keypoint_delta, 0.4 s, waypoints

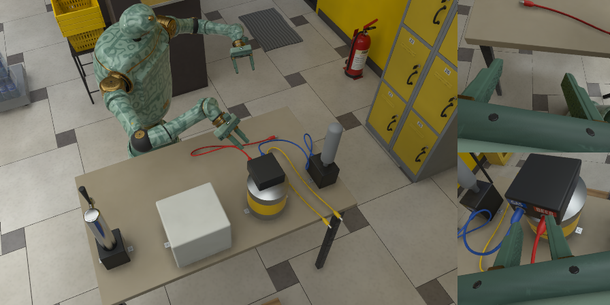R 21 1272 1038, 68 57 -46, -56 1 -83, 30. L 43 1392 1641, 21 57 -79, -97 0 -25, 78. Base. Camera 1564, -2 79 62, 100 3 0

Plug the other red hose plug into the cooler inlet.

R498498498501499505503499504 L500500500 B500500500
